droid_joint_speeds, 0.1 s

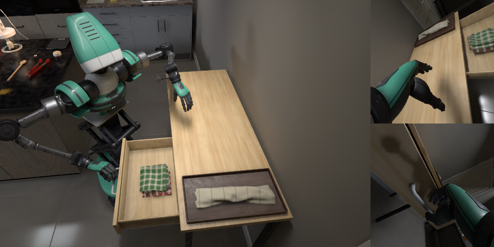R joints 77 107 -130 133 93 38 -62, 347 -319 790, 66 -10 -75, 66 55 51, 30, tips 15 24 124, 21 69 126, 4 69 125, -12 70 121, -28 72 109. L joints 97 77 -77 131 75 -66 36, 461 199 1001, 4 -1 -100, -93 37 -4, 96, tips 15 12 123, 21 -104 125, 4 -106 126, -13 -107 121, -28 -105 102. Torso joints 217. Base. Camera 1042 -656 1863, -38 60 -70, 84 54 0

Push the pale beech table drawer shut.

[0.14, -0.10, -0.14, -0.10, -0.02, 0.04, 0.06, 0.68, 0.000, 0.000, 0.000, 0.000, 0.000, 0.000, 0.000, 0.000, 0.000, 0.000, 0.000, 0.000, 0.000, 0.000, 0.000, 0.00, 0.00, 0.00, 0.00, 0.00, 0.00, 0.00, 0.00, 0.000, 0.000, 0.000, 0.000, 0.000, 0.000, 0.000, 0.000, 0.000, 0.000, 0.000, 0.000, 0.000, 0.000, 0.000, -0.001, 0.000, 0.000, 0.00]
